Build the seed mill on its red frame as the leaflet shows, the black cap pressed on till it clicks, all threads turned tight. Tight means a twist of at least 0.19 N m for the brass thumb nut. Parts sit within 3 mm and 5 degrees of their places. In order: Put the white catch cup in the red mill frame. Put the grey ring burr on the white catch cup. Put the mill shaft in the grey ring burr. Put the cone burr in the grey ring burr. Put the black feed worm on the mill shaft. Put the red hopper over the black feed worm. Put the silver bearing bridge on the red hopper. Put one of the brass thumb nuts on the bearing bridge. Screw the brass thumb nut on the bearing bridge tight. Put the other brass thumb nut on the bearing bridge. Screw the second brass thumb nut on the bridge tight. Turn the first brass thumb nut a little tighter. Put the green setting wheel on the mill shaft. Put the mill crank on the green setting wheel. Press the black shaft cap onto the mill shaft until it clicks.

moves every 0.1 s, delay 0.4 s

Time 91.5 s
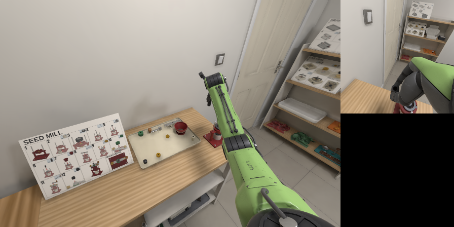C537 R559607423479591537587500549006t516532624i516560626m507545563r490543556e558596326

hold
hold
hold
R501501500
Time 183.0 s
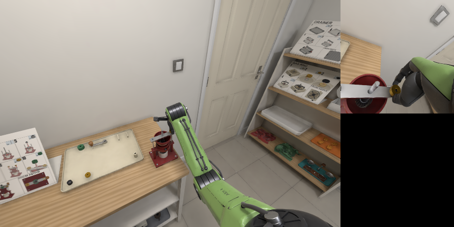C537 R504634388500600500500500600009t510529625i520562626m507545569r490542561e535622308

Rt500496500i499504500
Rt495498500i505502500
Rt488502500i511498500
Rt485506500i515495500
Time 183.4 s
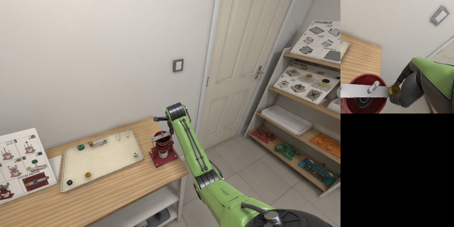C537 R504634388500600500500500600012t515528625i515564626m507545569r490542561e535622308

Rt488508499i511493499
Rt496508499i504492499
Rt504510499i497490498
Rt508510499i494489498
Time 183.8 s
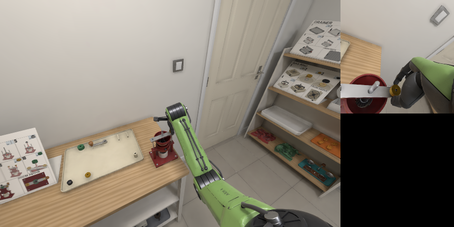C537 R504634388500600500500500600015t508526625i523565626m507545569r490542561e535622308

Rt509506500i495493498
hold
Rt509505499i495494497
Rt510506498i494494497
